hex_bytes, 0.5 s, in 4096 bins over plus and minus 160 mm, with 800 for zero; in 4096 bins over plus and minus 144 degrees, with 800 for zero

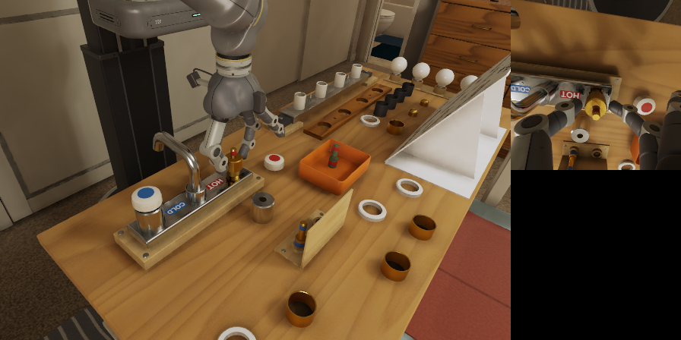R -27 386 561, 0 100 0, 59 0 81, 44, tips 0 -35 176, 30 121 161, 0 32 178, -30 124 157. Base. Camera 468, 3 60 80, 100 -4 0

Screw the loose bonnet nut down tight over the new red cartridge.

8007FF7FF8027FE505B6A800800800800800800800800800800800800800800800
